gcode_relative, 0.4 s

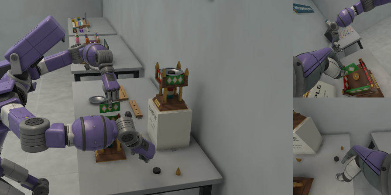R 575 -387 136, -13 59 -80, 93 -21 -31, 24, tips 15 20 125, 15 74 125, 6 43 74, -10 40 66. L 491 -132 248, 1 -8 -100, -20 98 -8, 0, tips 15 -39 124, 17 -53 126, 6 -45 63, -10 -43 55. Base. Camera 338 -1394 833, 23 89 -40, 97 -24 2

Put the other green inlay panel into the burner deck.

T1 G91 G1 X0.0 Y0.0 Z0.0 A0.0 B0.0 C0.0 S24.6
T2 G91 G1 X-9.2 Y-54.4 Z-21.1 A-0.4 B0.1 C-6.5 S0.0
